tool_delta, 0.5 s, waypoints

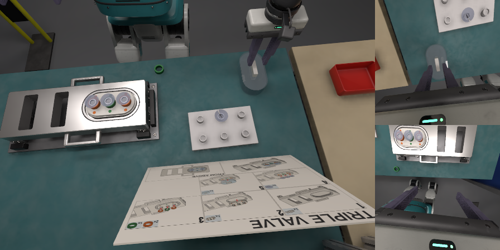R -400 357 461, 0 100 0, -100 0 3, 128. L 193 530 392, 0 100 0, -100 0 -7, 34. Base. Camera 1476, -3 94 33, 100 4 0

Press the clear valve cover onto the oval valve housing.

L501500529500500500500 B500500500
